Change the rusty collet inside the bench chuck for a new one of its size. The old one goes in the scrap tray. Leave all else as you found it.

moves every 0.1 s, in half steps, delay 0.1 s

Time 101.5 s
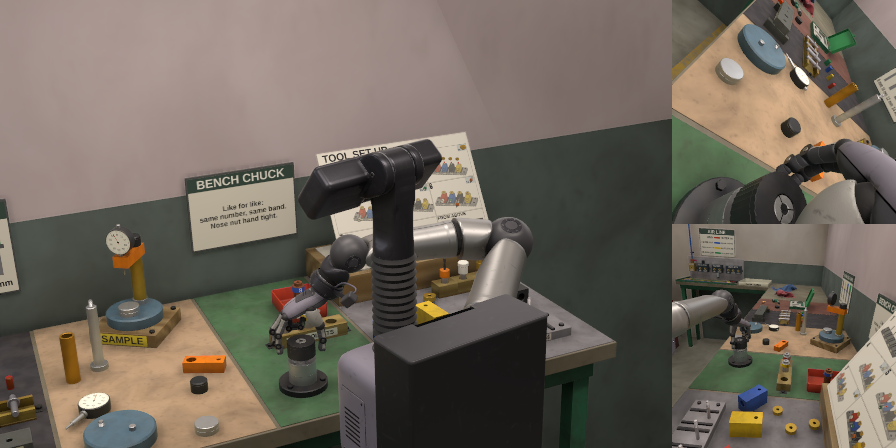C520 R475696630500600500400500498064t513501604i520577605m505578605r492534555e572653641

hold
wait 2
Rt500504500i500497500m500497500
R497500497500506500500t500513500i500488500m500488500
R499500499500530500500t500513500i500488500m500488500
R500500497499558499500t500511500i500489500m500489500
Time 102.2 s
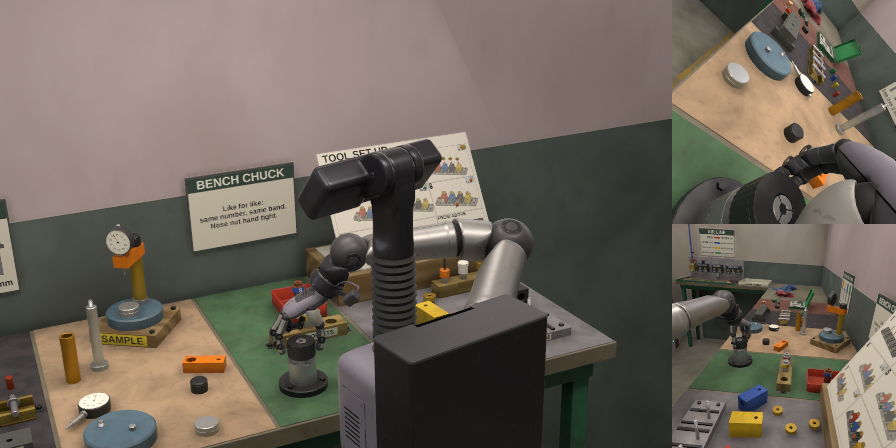C520 R475696630499600500400499497051t513507604i520570605m505571605r492534555e572653641

R499500496501588499500t501509500i499500500m500499499e482456487
R497500497501610499500t503525496i498492499m500491497r500500498
R499500499500622500500t505540487i498483497m499483494
R497498500501630501500t506541485i498480496m499480494r500500498
R497498500501632501500t506543483i498475494m499476492r500500498
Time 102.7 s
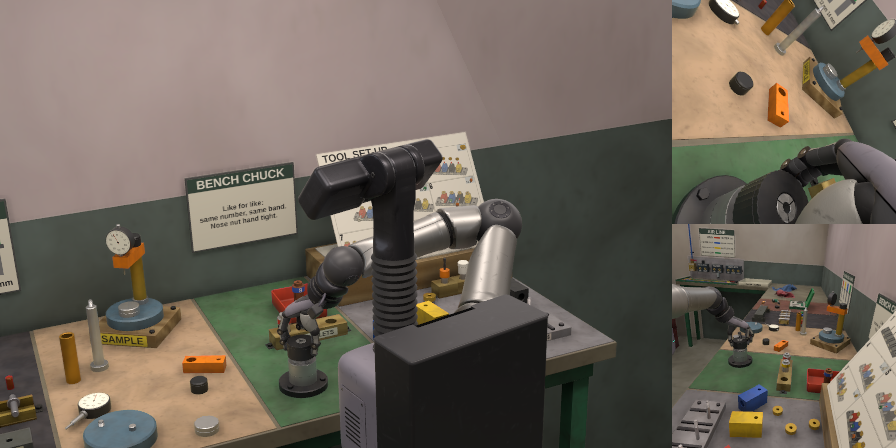C520 R476696630501600499425501567045t512512604i520568605m505569605r492534553e566643638

R499498501501632501500r500500498
R499498501501632501500r500500498
R499498501503632500500t504540485i497478495m500478493r500500498
R499498499503632500500t504536488i497482496m500482495r500500498
R499498499501632499500t503531491i498484497m500484496r500500498
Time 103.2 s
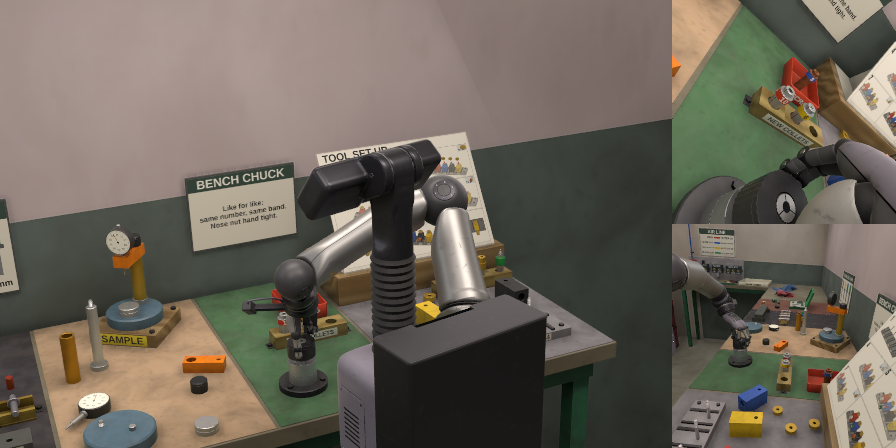C520 R475696630500600500520500598044t512511605i521567605m505568605r492534550e541628630

R500500497500630500500t503528493i498486498m499486497r500500498e422498472
R500500497500630500500t503526494e433498470
R500498497503630500500t503525495i498487498r499501499
R500498497503630500500t502526494i498486498
R500498497500630500500t502531492i498483497m500483496r500501499
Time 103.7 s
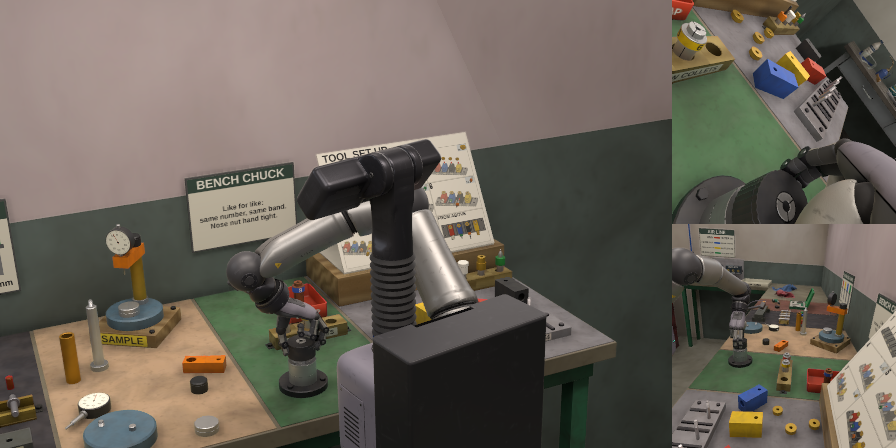C520 R475696630500600500595500532045t513511605i520568605m505569605r492535548e523627623

R499498496500630500500t503536489i498480496m500481495r500501499e495522521
R499498496500632500500t503540486i498478495m500479493
R499498496500632500500m500478493e537528548
R499498496500630500500e563542567
R497498497500630500500t503539486m499479493e588554576
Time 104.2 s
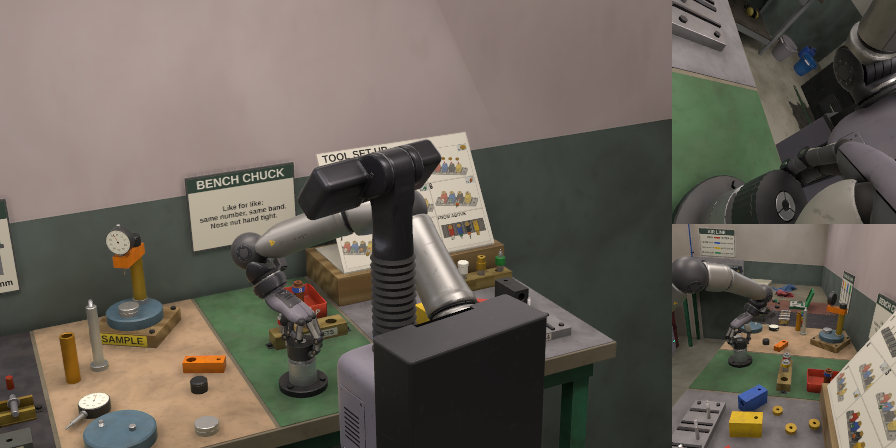C520 R476696630500600501575501434044t513511605i521568605m506568605r491536547e523631628

R497500497500630500500t503537488i498480496m499480495e604560570
R497500497500632500500t502535489i498481496m499481495e616562559
R497500497499632501500t502533490i498482496m499482495e622564545
R497498497499632501500t502531492i497484497m499483496e620546522
R497498497500632500500t502530492m500484496
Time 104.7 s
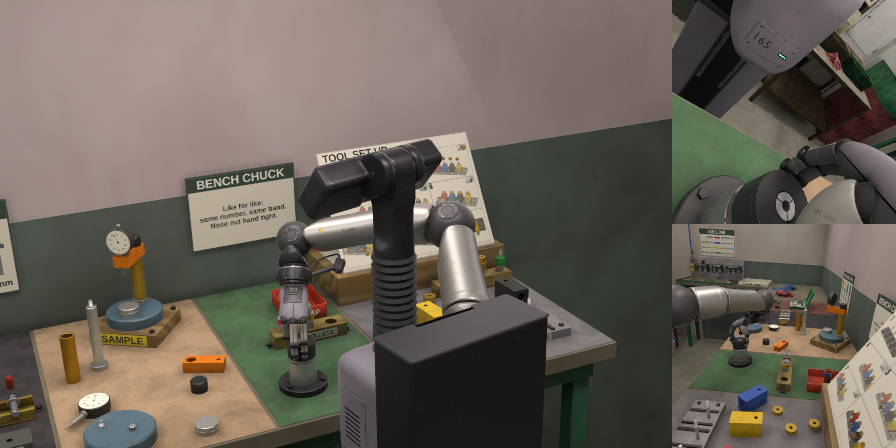C520 R476696630500600500482501402044t513511605i521567605m505568605r491536547e546644643

R497498497500632500500t501529493i498485498m500485497
R497500497501632501500m500485496
R496500498500628503500
R496498498500614503500t502530492
R494498497499594501500t503532491i498485497m499484496e504408417
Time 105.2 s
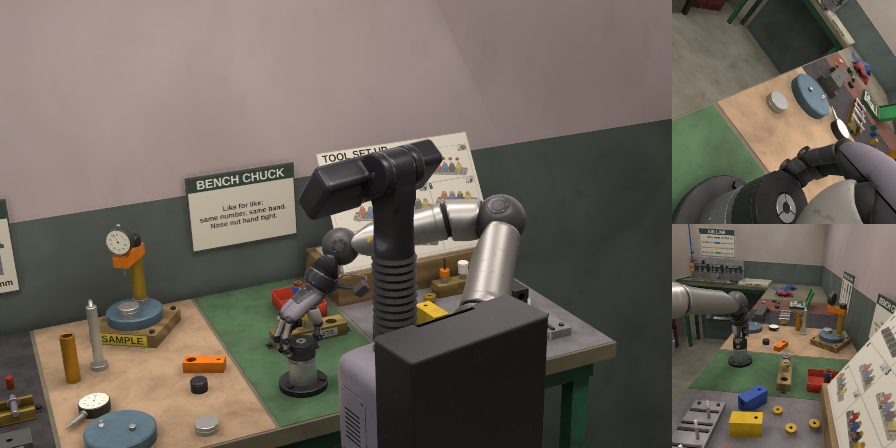C520 R476696630500600501406501465045t512511605i521567605m506568605r491536547e568640636

R496498498499560501500t503533491i498484497e489426430
Rt504535490m499483495
Ri498484497
hold
hold
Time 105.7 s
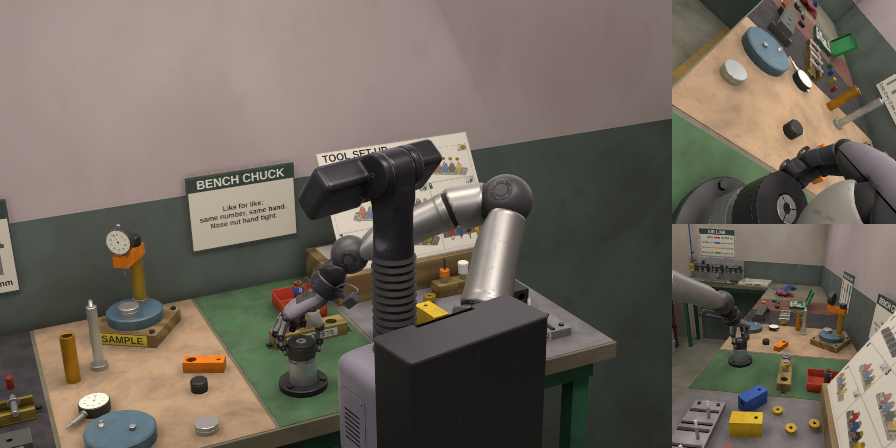C520 R476696630500600500400500499044t512511604i521567605m505568605r491536547e568627624

Rt502520497i499491499m500491498
R497498500500494500500t500502500i500499500m500499500
R497498500500472500500t500499500i500501500m500501500
R497500500500444500500t500498500i500503500m500503500
R500500500500414500500t499498500i500504500m500504500
R499500501500392500500t499494499i500507500m500507500r500499502
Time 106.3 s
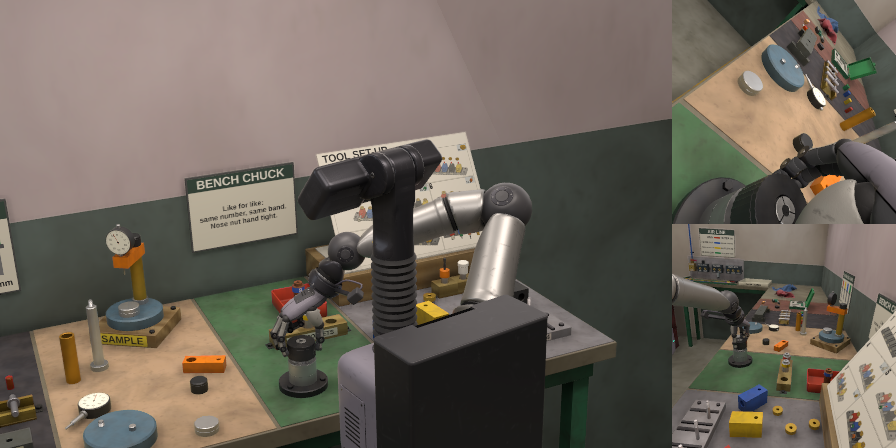C520 R475696630500600501403500477050t513507605i521569605m505570605r491536547e569632629

R497500500499380499500t500492499i500508500m500508500r500499504
R497500497500374500500t500494500i499506500m500505500r500498505
R497500497499374501500t501498500r500499505
R500500497499374501500r500499504
R500500497500374500500r500500503
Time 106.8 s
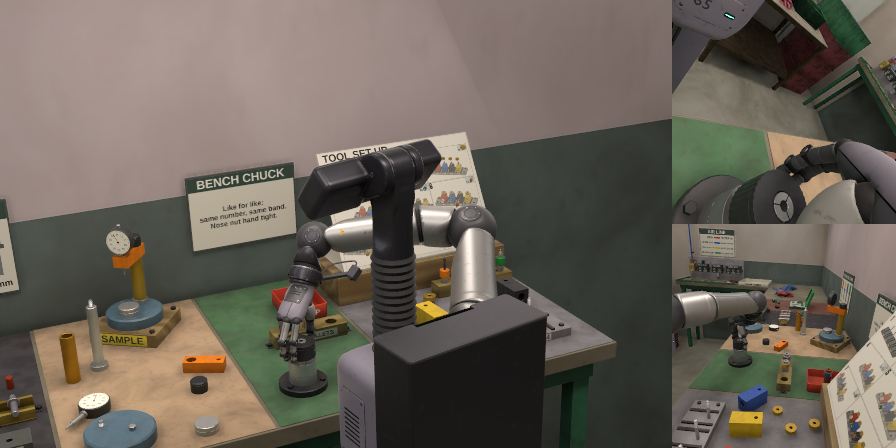C520 R475696630500600500463500407065t512500604i520577606m505577605r491534553e556646643

R500500497500374500500t500501500r500500502
R499498496501374499500
R499498499501374499500
R499498499501376499500
R500500497500376500500e434482474
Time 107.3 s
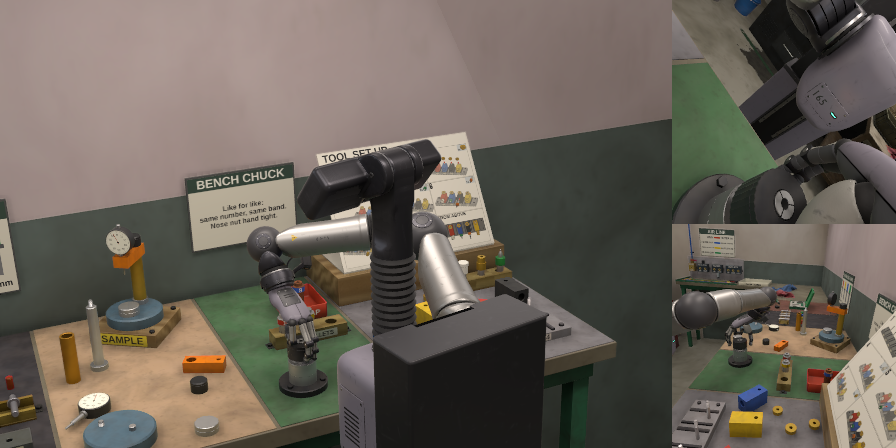C520 R475696630499600501558501418064t513501604i520578606m505577605r491534555e534649644

R500500497500376500500e449450457
R500498497500374500500e462422439
R500498497501374499500e475410427
R500498497501376499500e490408419
R501498499501376499500e509418428
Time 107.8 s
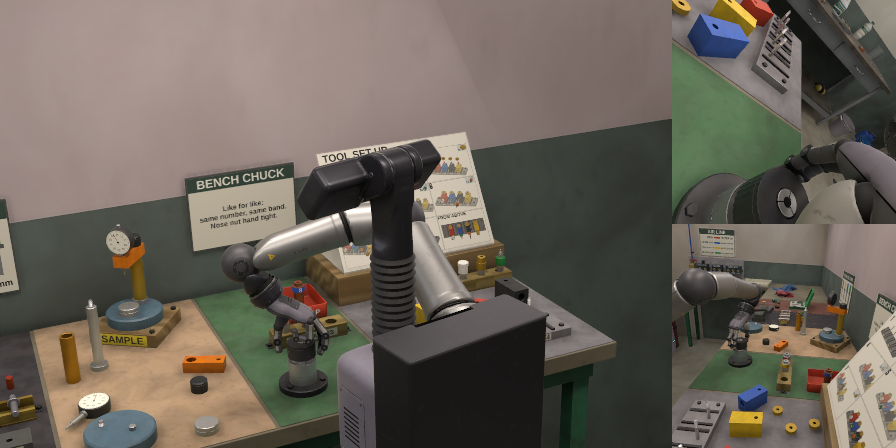C520 R475697630499600501600501504064t513501604i520578606m505577605r491534555e523638634

R501498499499378499500
R501498499499392499500
R500500500499414499500
R500500500500448500500
R499498499500476500500
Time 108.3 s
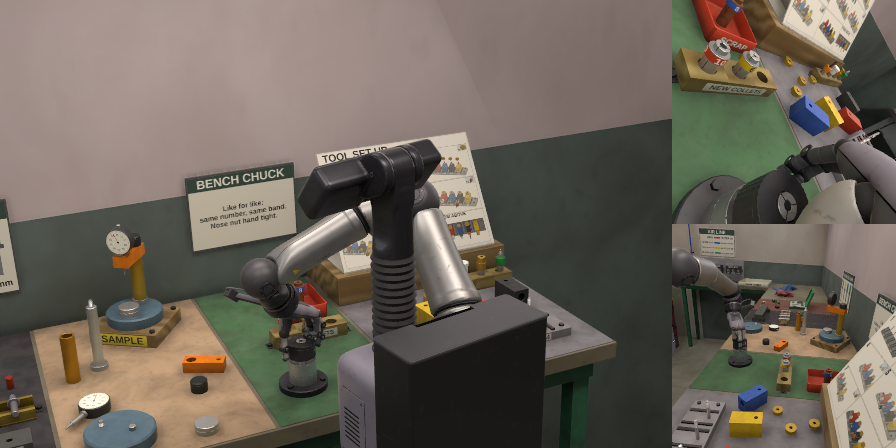C520 R475697630500600500564500577064t513501604i520578606m505577605r491534555e528627626

hold
hold
hold
R501500499500502500500t500506500i500497500m500496500
R501500499500508500500t500514500i500489500m500488500
R501500499500528500500i500489500m500488500
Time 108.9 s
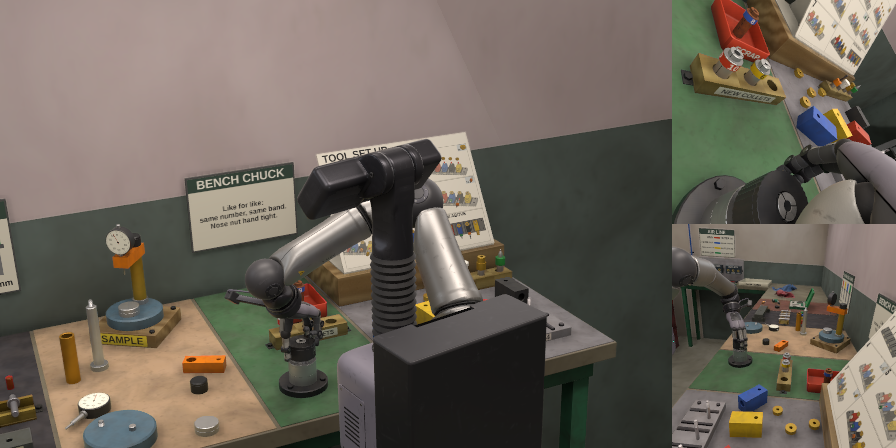C520 R475696630500600500560500580060t513504604i520576606m505575605r491534555e530626626

R499500499500556500500t500506500i500489500m500489500
R499500499500586500500t501507500i500499500m500497499
R499500499500608500500t503525496i499491499m500489497r500500498
R497500497500620500500t505541487i498483497m500482494e465514495
R499500499500624500500t505544483i498479495m499478492r500500498
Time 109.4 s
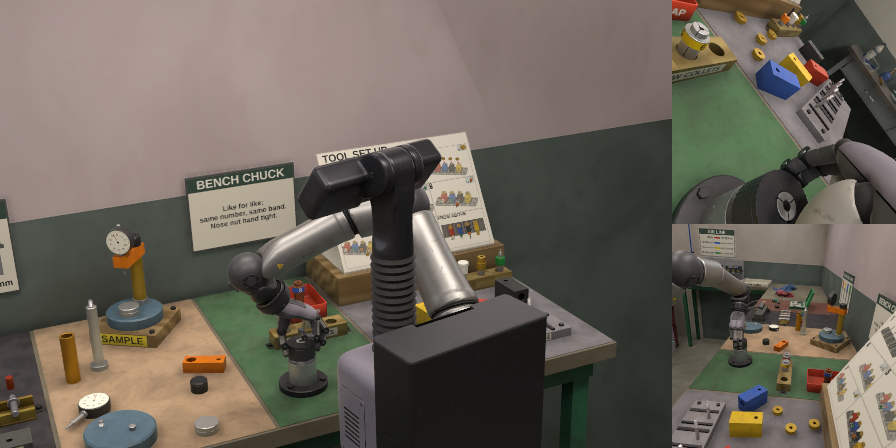C520 R475697630500600500594500534046t512511605i520569606m505569605r491534554e524628625

R500498497500626500500t505544482i498477495m499476492r500500498
R500498497500626500500r500500498
R500498497500624500500r500500498e523514528
R500498497500624500500t504541485i497479496m500477493r500500498e549528550
R500498497500624500500t503536488i497481496m500480494r500500498e574544567
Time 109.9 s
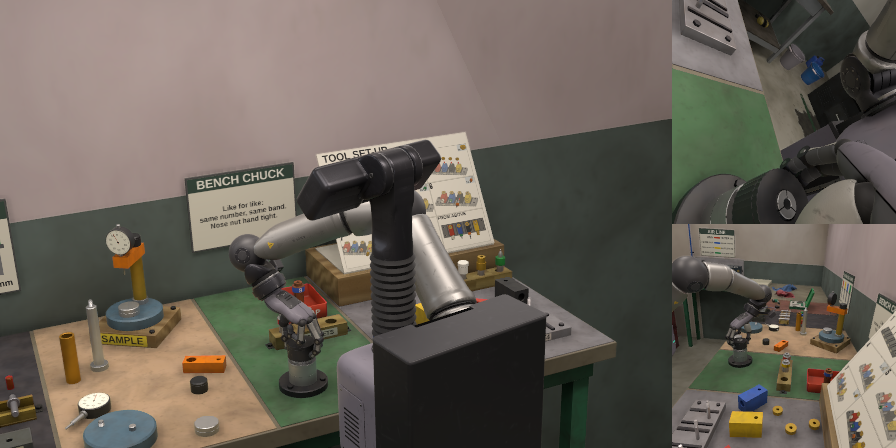C520 R475697630499600500580501440044t513512605i521568605m505569605r491534551e523631628

R500498497499626499500t503532490i498484497m499483495r500501498e592556572
R499498496499626499500t502529492i498486498m499484496r500501498e606560563
R499498496499626499500t502527493i498487498m499485496r500501498e613562550
R499498496500626500500t502526494i498488498m500486496r500501498e615562538
R499498496500626500500t502528493i498487498e611542516
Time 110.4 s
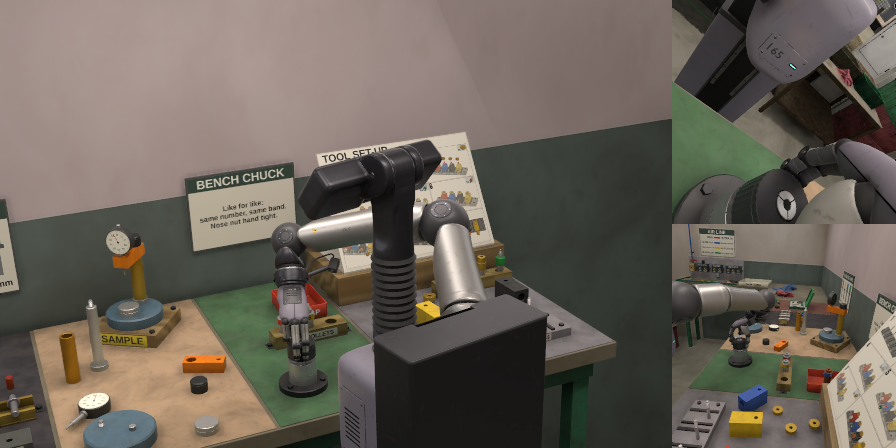C520 R476697630500600500493500400045t513511604i520568605m505568605r491535548e543643642

R497498497500626500500t502532492i498485498m500484496r500501499
R497498497500626500500t503535489i498483497m500482495
R497498497499624501500t503538488i498482497m499481495
R497498497499622501500e554430435
R497498497499608501500
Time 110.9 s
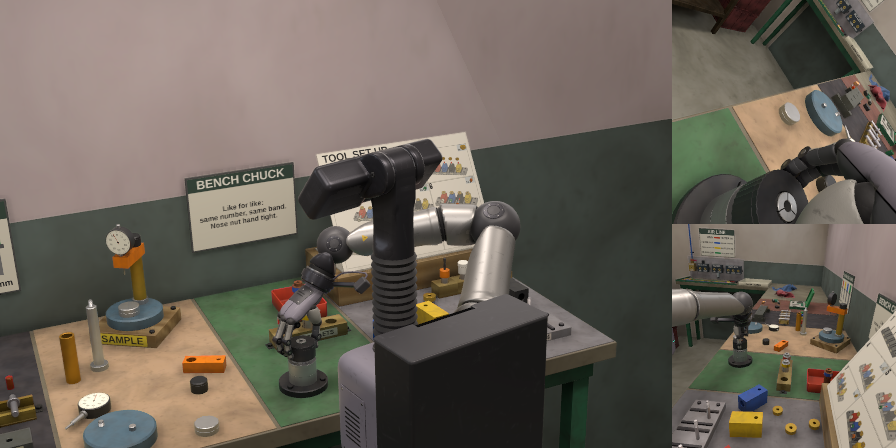C520 R476697630500600501413501451045t513511604i520568605m505568605r491536547e566644639

R496498496499586501500e499400411
R496498498499554501500t504537488i499483497
R497498500
R497498500500508500500t505535489i499485497m501483495
Rt504534490
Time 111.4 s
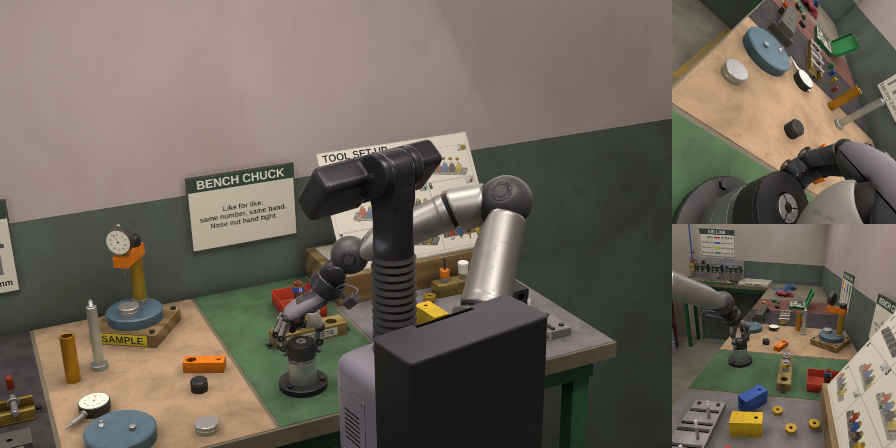C520 R476697630500600500400500499045t512511604i520567605m504568605r491536547e568627624

hold
Rt504533491i498486498m500484496
hold
Rt502517497i499493499m500492498
R497498500500498500500t499500500i501500500m500499500
R497498500500484500500t500499500i500501500m500501500
R499498499500460500500t500498500i500503500m500503500
R499498499500430500500t500498500i500504500m500504500
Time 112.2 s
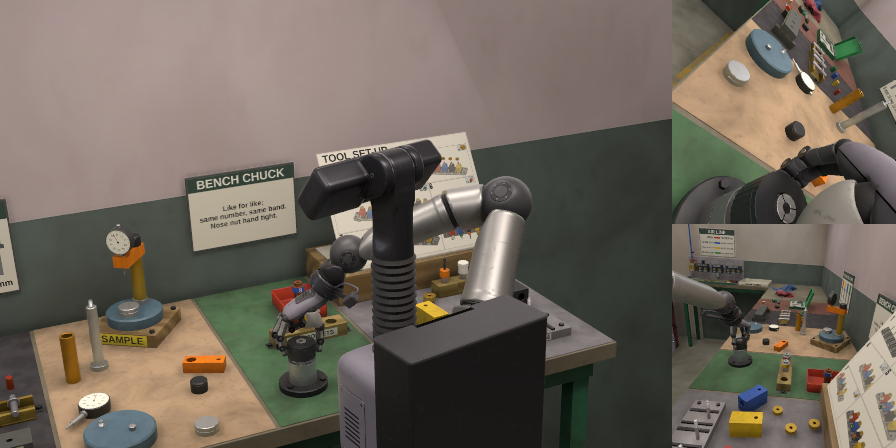C520 R475697630500600500400500493049t513507604i520569605m505569605r491536547e568628625

R499500499500404500500t500492499i500508500m500508500r500499502
R497500500500388500500t500491500i500508500m500508500r500498505
R499500499500380500500t500495500i500504500m500504500r500498506
R499500499500378500500r500499505
R499500499499378501500t500501500r500500504
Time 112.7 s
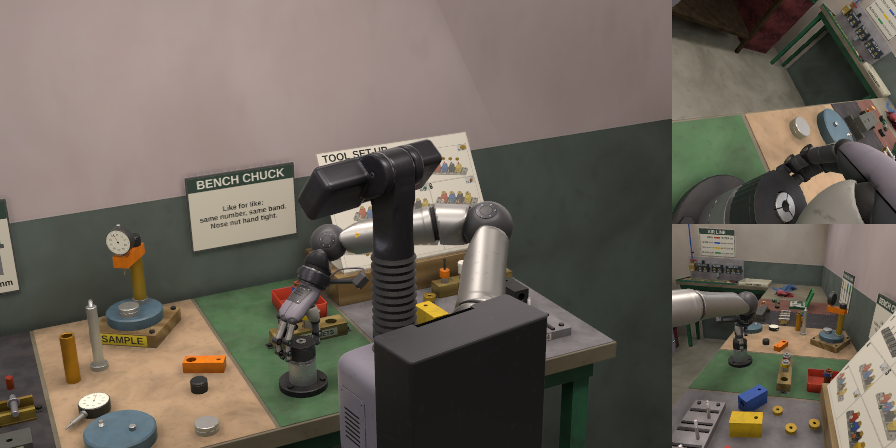C520 R476697630500600501435501424066t512500604i520577605m505577605r491534552e563644640

R499500499500378500500t500501500
R499500496500378500500r500500502
R499500496500378500500
R500498497499378499500
R500498497501378499500
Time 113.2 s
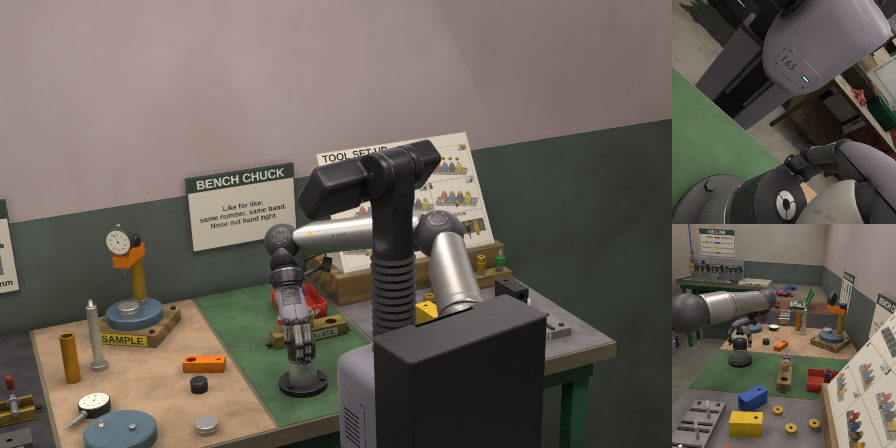C520 R475697630499600500526500403064t512501604i520577605m505577606r491534556e541649645

R499498499501380499500
R500500497501380499500e437474471
R500500497500380500500e451444453
R500498497500388500500e465424442
R500498497500404500500e478428441
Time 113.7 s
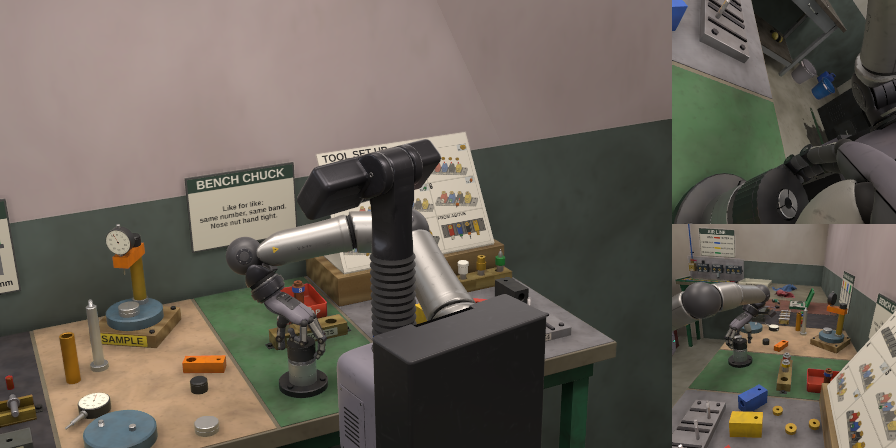C520 R475697630499600500594501466064t512501604i520577605m505577606r491534556e525645640

R501498499500432500500e487446454
R501498499500464500500
R500498500
R499498499500498500500
hold
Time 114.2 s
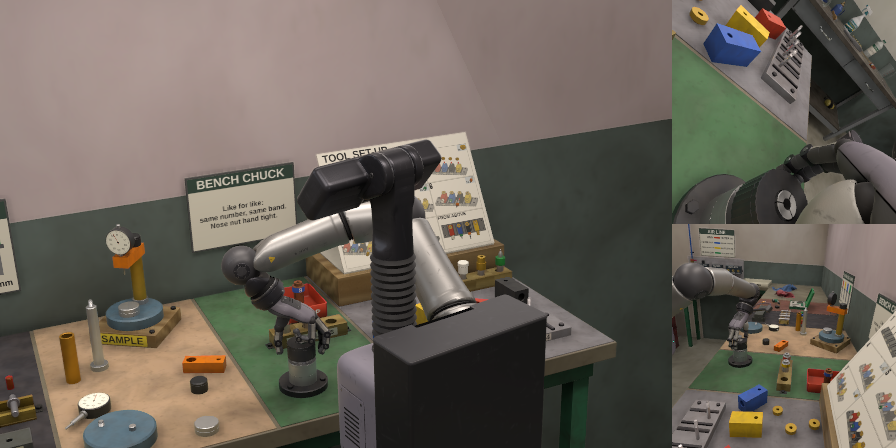C520 R475697630500600500600500504064t512501604i520577605m505577606r491534556e523635631

hold
hold
R501500499
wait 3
Rt500505500i500496500m500496500e497494494
R500498497500502500500t500513500i500488500m500488500
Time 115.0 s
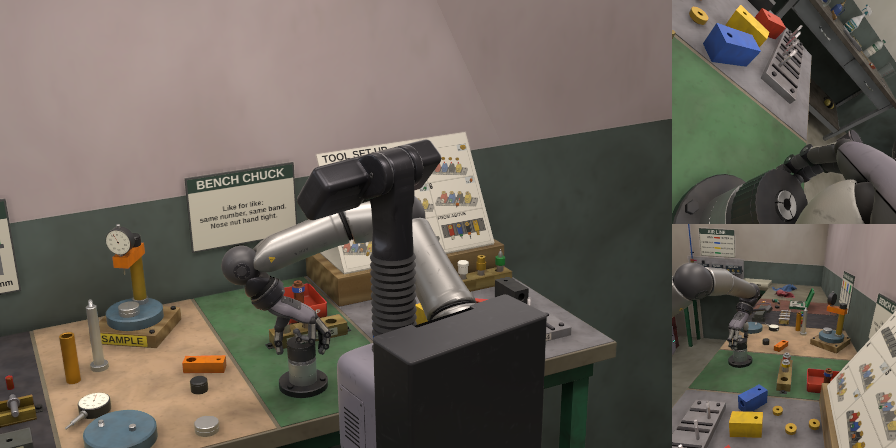C520 R476697630500600500600500504064t512501604i520577605m505577606r491534556e523635631

R500498497500504500500t500513500i500488500m500488500e496486487
R501500499500510500500t500503500i500496500m500495500e496488487
R499500499500530500500t501512499i499496500m500496499r500500499e496492490
R499500499500556500500t503529494i498488498m500488496r500500497
R499498499500586500500t505544485i498479496m499480493e508512514
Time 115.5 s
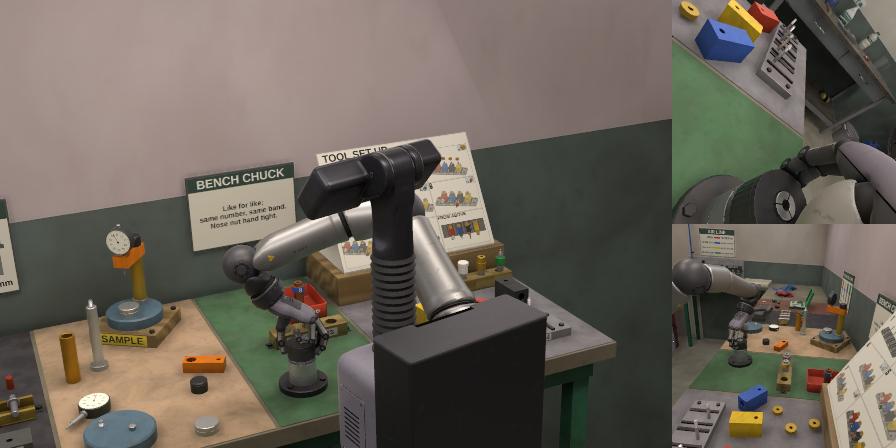C520 R476697630500600500600500496048t512509604i521569606m505569606r491534555e522633629

R500498500500602500500
R501498499500596500500t506544482i498475494m499477492r500500498
R501498499500580500500r500500498
R500498497500568500500t508543483i497476494r500500498e533512524
R501498499500564500500t509539486i496479495m500480494r500500498e540524534
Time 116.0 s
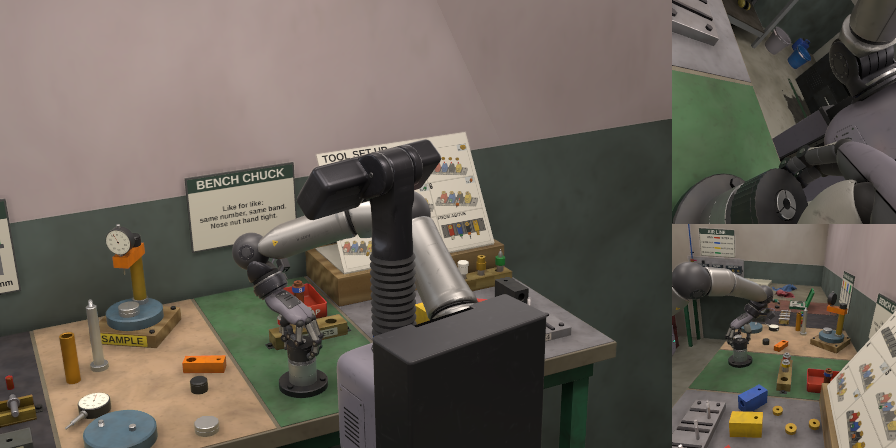C520 R475697630500600500575501434044t509512604i522567605m505568605r491534552e526634632

R501498499500564500500t509533490i496482496m500483495r500500498e547530538
R500498497500564500500t509528493i496485498m500486497r500501498e550532536
R500498497500564500500t510525495i496487498m500488497r500501498e553532533
R500498497500564500500t509523496i497488499m500489498r500501498e554532529
R501498499500564500500t508522496i497488498m500490498e557532526
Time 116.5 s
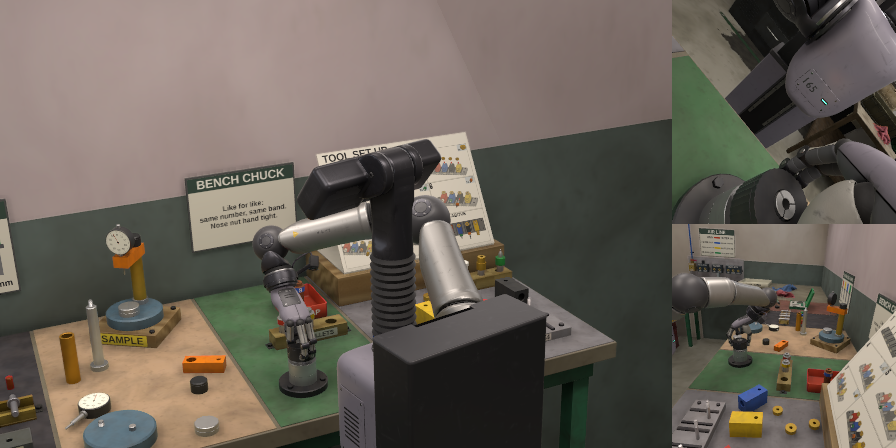C520 R475697630500600501534501406045t510511604i521568605m505568605r491535549e536640640

R503498497500560500500t508525495i497487498m500488498r500501499e556530522
R503498497500542500500t508533491i497483497m500485496
Rt508541486i497479495m500481494
R500498497t508544484i498477495m500479493
Rt507544483
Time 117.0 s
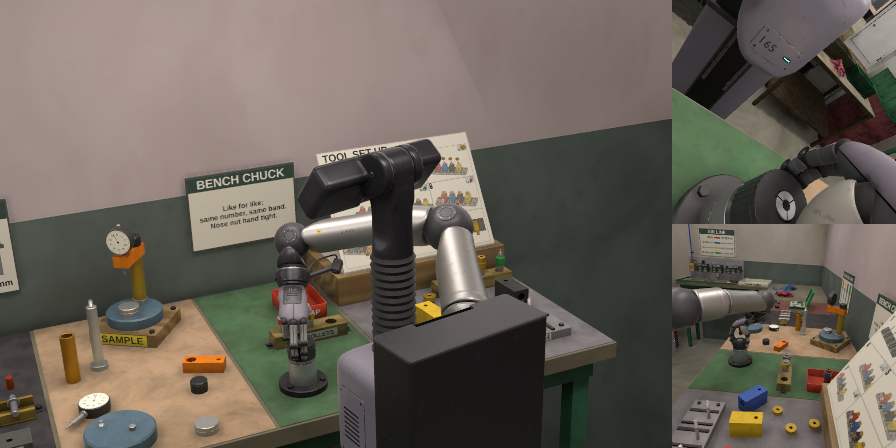C520 R475697630500600500496500400045t513510604i520568605m504567605r491536547e546646644

Rt506543484
R502498496500502500500t505540487i497479496m501482495
R502498496500520500500t505536489i497481496m501484495e520514506
R503498497500542500500t504533491i497483497m501486496
R503498497500556500500t504529493i497485498m501488497
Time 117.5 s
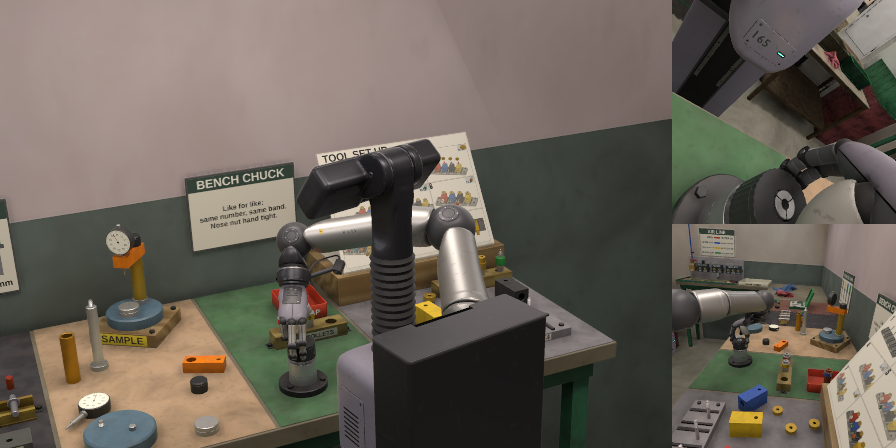C520 R475697630500600500488500401045t513510605i521567605m505567605r491536547e547646644

R502498496500562500500t505527494i497486498e553498495
R502498496500562500500t506525495i497487498m500488498
R500498497500564500500
R500498497500564500500t507529493i498485497m500486496
R497498497500564500500t509533492i497484497m500484496
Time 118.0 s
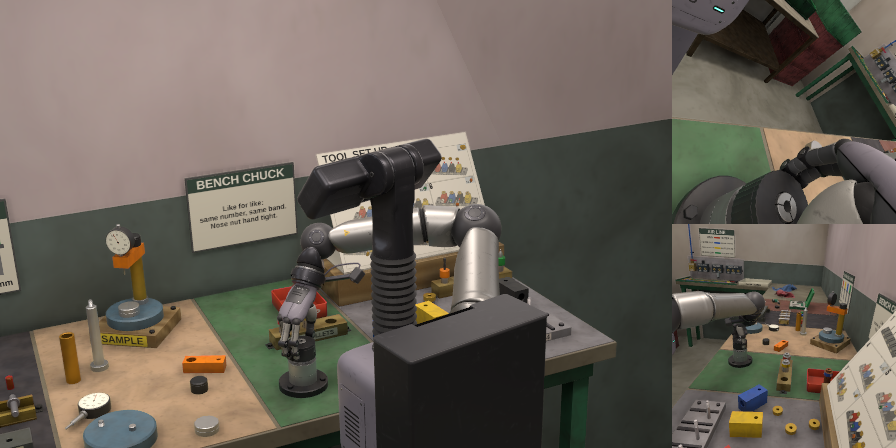C520 R476697630500600500443500418045t509510604i520567605m505568606r491536547e558646643

R496498498500564500500t512535490i497483496m500483495
R499498499500560500500t514534490
R500498497500542500500t516534491i497484497
Rt519532491m498485496
Rt521531492m498486496
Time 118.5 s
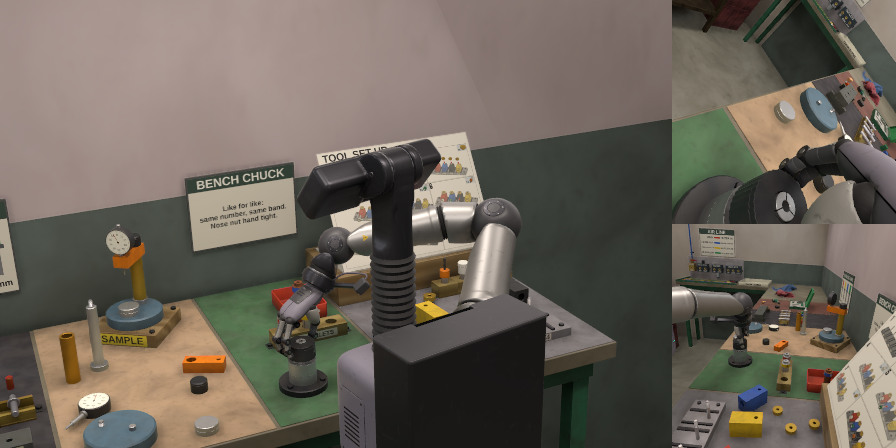C520 R475697631499600500415499447042t503512603i521567605m506566605r491536547e566642638

R504498493501504499500t521528493i497485498m499488497
Rt520526494i497486498m499490498
Rt519524495m500491498
Rt514518498i498490499m500493499
R503498492501498499500t505506500i500496500m500497500
R503498492501496499500t500499500i500501500m500501500
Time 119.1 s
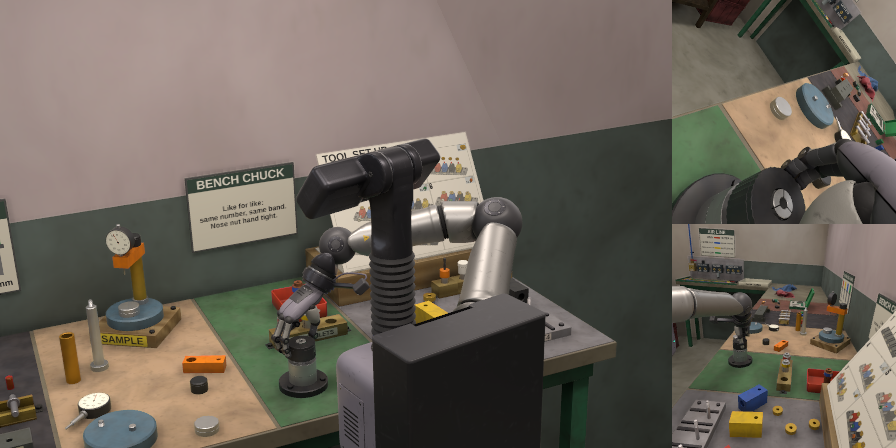C520 R475697631499600500414499449043t504512604i520568605m505566605r491536547e567642638

R503498492501494499500t500498500i500502500m500502500
R503494494500492497500t501497500i500503500m500503500
R502474496t501497500i500504500m500503500
R500448497t506488500i500511500m500512499r500499504
R499424496t507483500i500517499m500521498r500498505
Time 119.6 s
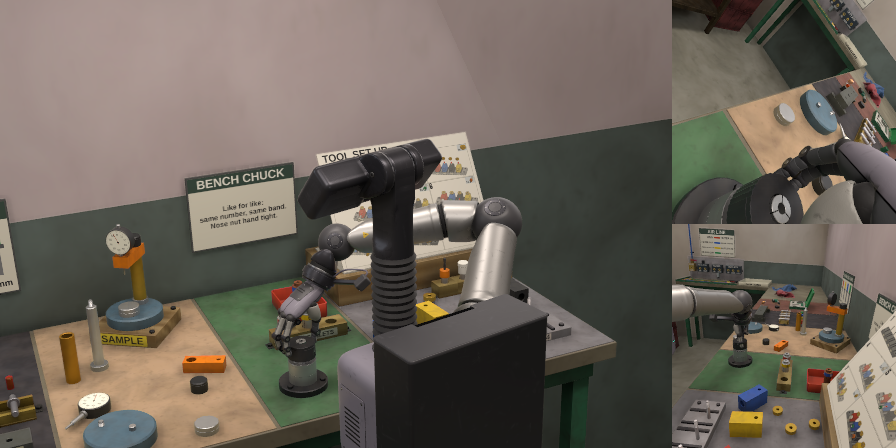C520 R476694630500600500416500445052t504507604i520572606m505571606r491536547e566642638

R503412494t507487500i500512499m500514499r500498506
R518416484t504494500i500504500m500506500r500499504
R535430473m500499500r500500503e536500483
R545452466i500499500r500500502e546516490
R546472468m500499500e543520493
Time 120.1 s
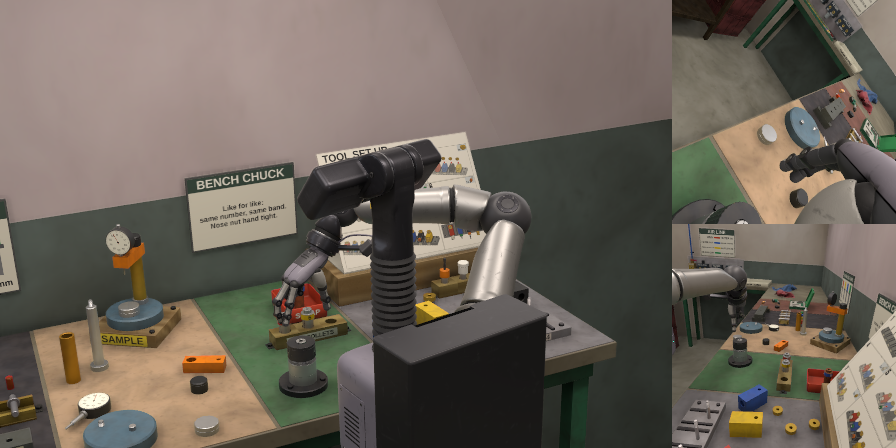C520 R480676627500600500417500445081t512493604i520585606m505586605r491534554e570638634

R529486478t501501501
hold
hold
R499500499
hold
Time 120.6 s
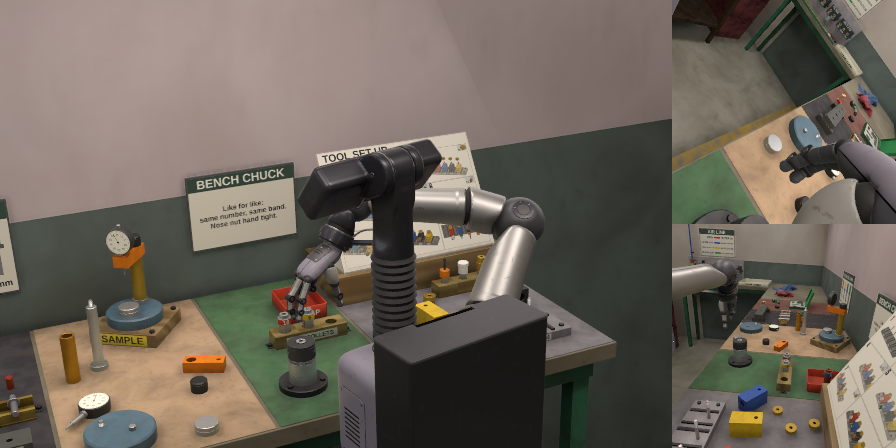C520 R485674624500600500417500445079t512494604i520585605m505585605r491534555e575640633

hold
hold
hold
hold
hold
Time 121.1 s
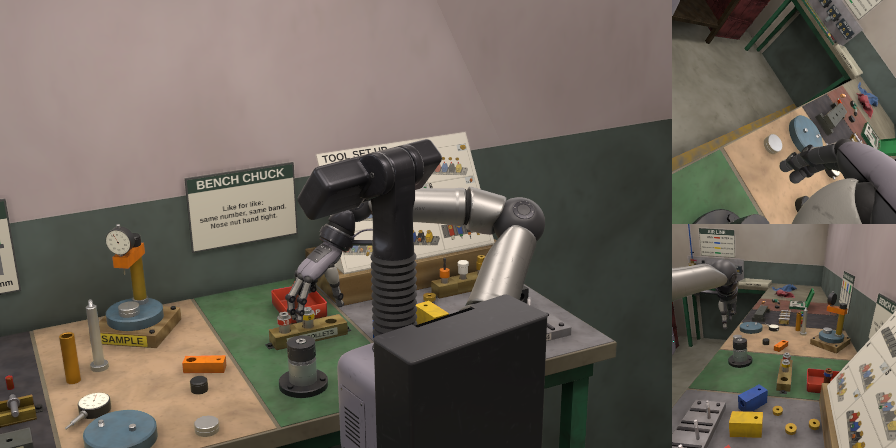C520 R485674624500600500417500445079t512494605i520585605m505585605r491534555e575640633

hold
hold
hold
hold
hold
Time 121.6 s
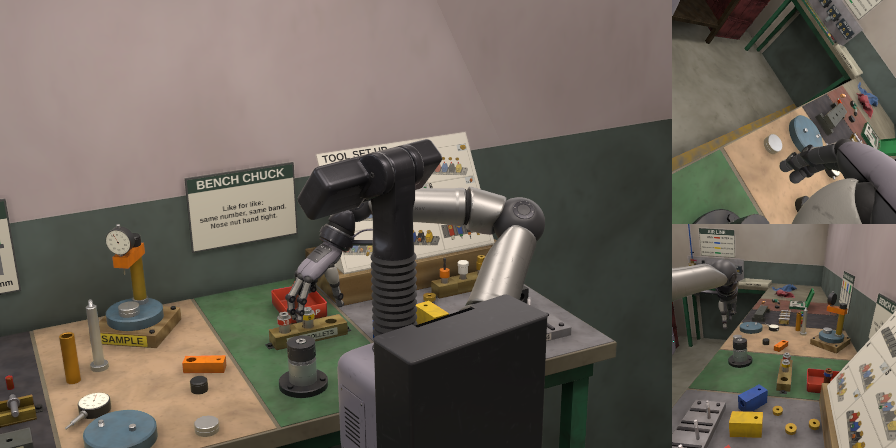C520 R485674624500600500417500445079t512494605i520585605m505585605r491534555e575640633

done
